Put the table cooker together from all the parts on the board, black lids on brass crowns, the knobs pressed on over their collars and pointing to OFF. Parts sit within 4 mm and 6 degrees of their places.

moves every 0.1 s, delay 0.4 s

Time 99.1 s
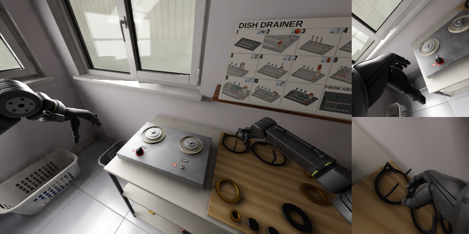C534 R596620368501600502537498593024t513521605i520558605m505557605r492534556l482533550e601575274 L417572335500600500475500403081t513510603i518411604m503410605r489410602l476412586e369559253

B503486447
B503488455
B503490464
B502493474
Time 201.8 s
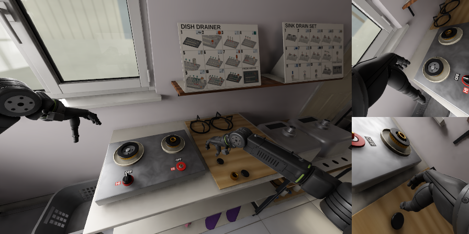C534 R552629355499600501441498581046t513510605i520569605m505569605r492534556l482533550e603581271 L417571335500600500475500403081t513510603i518411604m503410605r489410602l476412586e372559257

hold
hold
R500499499
hold
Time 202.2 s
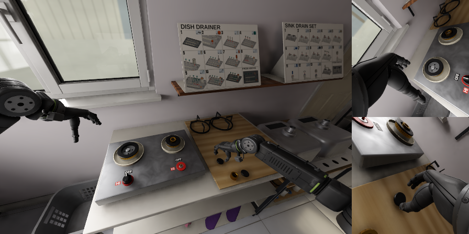C534 R561634352499600501439498579047t513510605i520569605m505570605r492534556l482533550e606582267 L417571335500600500475500403081t513510603i518411604m503410605r489410602l476412586e371559257

R500506499
R500517499501500500500
R500523499
R500522499e496507501
R500515498
hold
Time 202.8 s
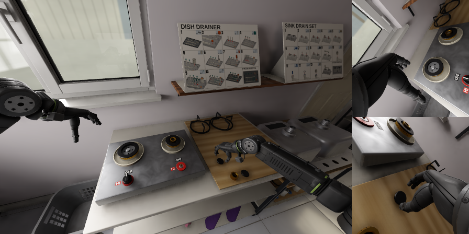C534 R561635352499600501439499579047t513510605i520569605m505570605r492534556l482533550e605583266 L417571335500600500475500403081t513510603i518411604m503410605r489410602l476412586e372559257

hold
Rt500502500i500499500m500499500
Rt500506500i500495500m500495500
hold
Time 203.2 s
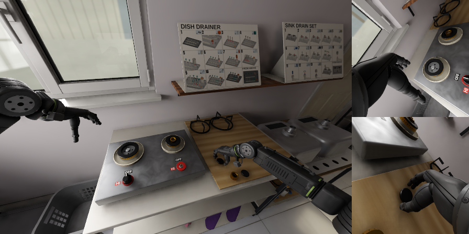C534 R561642352499600502439498579047t513510605i520569605m505570605r492534556l482533550e605585266 L417571335500600500475500403081t513510603i518411604m503410605r489410602l476412586e372559257

Rt500505500i500495500m500495500
Rt500505500i500495500m500495500
Ri500495500m500495500
Rt500500499i500495500m500498500
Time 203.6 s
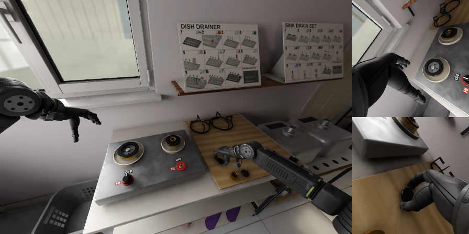C534 R561642352499600502439498579041t513513605i520566605m505567605r492534556l482533550e605585266 L417571335500600500475500403081t513510603i518411604m503410605r489410602l476412586e372559257

Rt500504499i500499500
Rt500510498i499498499m500497499r500500498l501500498
Rt501512498i499498499
Ri499496499m500496499r500500497
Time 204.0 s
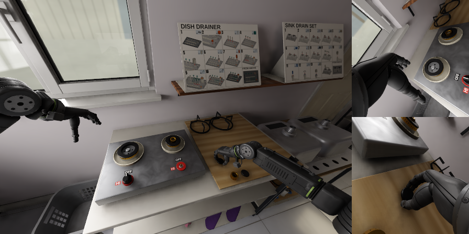C534 R561642352499600502439498579034t513516605i520561606m505562605r492534556l482533550e605585266 L417571335500600500475500403081t513510603i518411604m503410605r489410602l476412586e372559258

Ri500495499l500500498
Rm500495498r500500498
Rr500500498l500500498
hold
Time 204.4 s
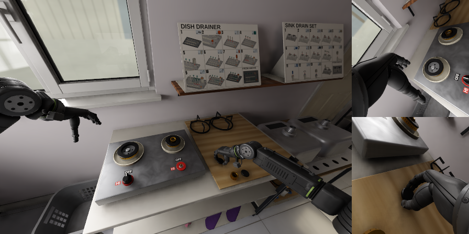C534 R561642352499600502439498579032t513517604i520562605m505563605r492534554l482533549e605585266 L417571335500600500475500403081t513510603i518411604m503410605r489410602l476412586e372559258

Rr500500498l501501498
hold
R499492500r500500498l500500498
R497482501
R485474504500501500500
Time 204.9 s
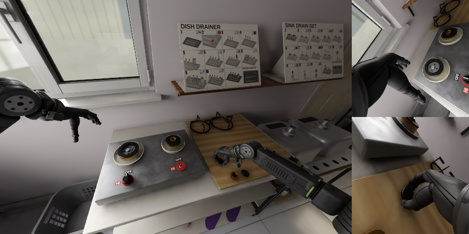C534 R561642352499600502439498579032t513517604i520561605m506562605r492534551l482533546e605585266 L417571335500600500475500403081t513510603i518411604m503410605r489410602l476412586e372559257

R470473509500503501500r500501499l500501499
R454473514500505501500
R444474517500506500500
R440473519500507500500
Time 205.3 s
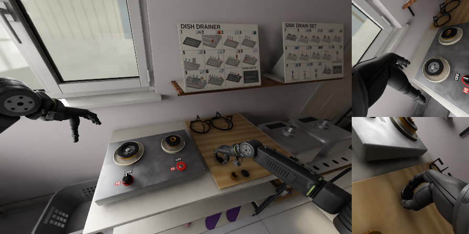C534 R560638353499600502439498579032t513517604i520561605m506562605r492534549l482533544e605583267 L417571335500600500475500403081t513510603i518411604m503410605r489410602l476412586e372559257

R439473519501507500500r499501499l500501499e462490533
R439473519501507500500e459487532
R439473518501507500500e455486531
R439473518500507500500e451485529
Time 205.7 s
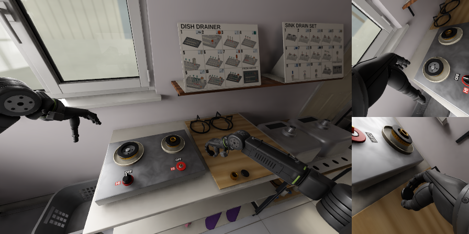C534 R542629358499600501444498583032t513517604i520561605m506562605r492534548l482535543e597581276 L417571335500600500475500403081t513510603i518411604m503410605r489410602l476412586e372559257

R440472518501507500500
R441473518501507500500
R443474517501507500500
R451479514501506500500e447481515
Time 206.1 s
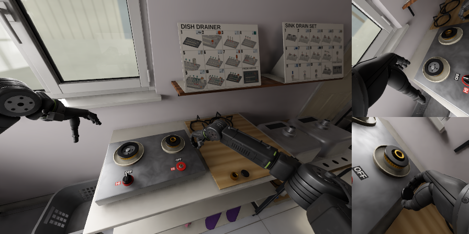C534 R521620366499600501451498587032t513517604i520561605m506562605r491535547l482536543e582577287 L417571335500600500475500403081t513510603i518411604m503410605r489410602l476412586e372559257

R462484511501504500500e457480510
R477491506501503500500e472484506
R490495503
R498498500
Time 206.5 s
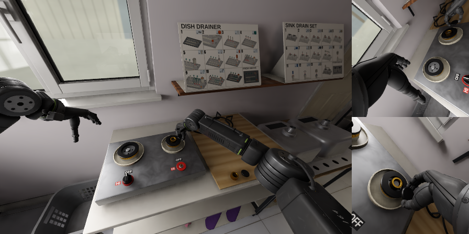C534 R502611372499600501459498591032t513517604i520561605m506562605r491535547l482536543e563571295 L417571335500600500475500403081t513510603i518411604m503410605r489410602l476412586e372559257

hold
hold
R500509498e498500500
R500519497499500500500e496503500
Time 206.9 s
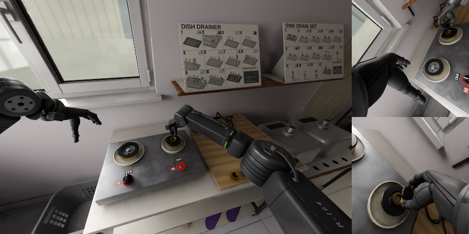C534 R496609374500600502461498592032t513517604i520561605m506562605r491535547l482536543e556567296 L417571335500600500475500403081t513510603i518411604m503410605r489410602l476412586e372559257

R500524497e495505500
R501522497
R500517498
R501513498t501507499i499496499m500496499r500501500
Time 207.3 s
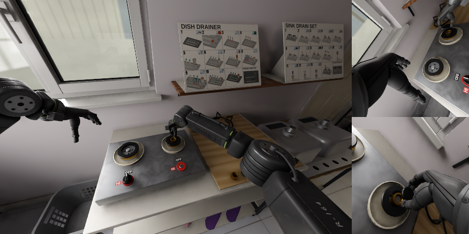C534 R495612374500600502461498592032t513517604i520561605m506562605r491535547l482536543e556567296 L417571335500600500475500403081t513510603i518411604m503410605r489410602l476412586e372559257

Rt500502500i500499500m500499500
Rt500499500i500501500m500501500r500499500
Rt500499500i500502500m500502500r500499500
Rt500499500i500502500m500502500
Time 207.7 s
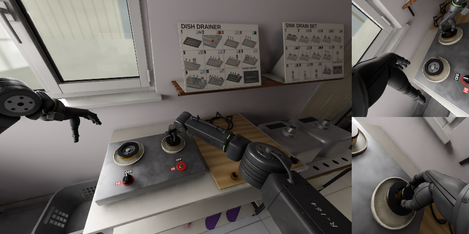C534 R495619374500600501461499592032t513517604i520561605m506562605r491535547l482536543e555569296 L417571335500600500475500403081t513510603i518411604m503410605r489410602l476412586e372559257

Rt500498500i500503500m500503500
Rt500495500i500505500m500504500r500500501l500499501
Rr500498502l501498502
Rr500499505l501498504
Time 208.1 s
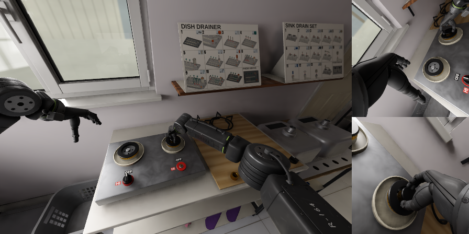C534 R495620374500600501461499592036t513515605i520564605m506565605r491535547l482536543e555570296 L417571335500600500475500403081t513510603i518411604m503410605r489410602l476412586e372559257

Rl500499503
Rr500500503
Rr500500502l500500504
Rr500500502
Rl501499502
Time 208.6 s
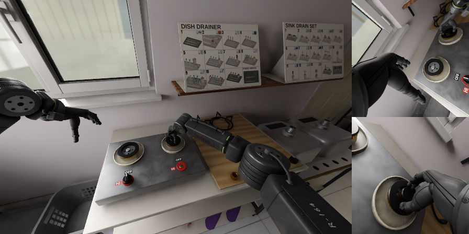C534 R495620374500600501461499592044t513511605i520568605m506568605r491533550l482534545e555570296 L417571335500600500475500403081t513510603i518411604m503410605r489410602l476412586e372559257

Rr500500502l501500501
hold
hold
hold
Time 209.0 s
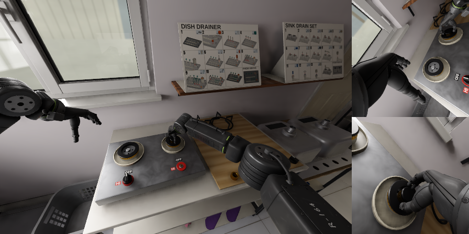C534 R495620374500600501461499592045t513510605i520568605m506568605r491534554l482533550e555570296 L417571335500600500475500403081t513510603i518411604m503410605r489410602l476412586e372559257

hold
hold
R501499498
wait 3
R501488498
R504479496
R516479490
R531488482
R545499475
R552506471e559504484
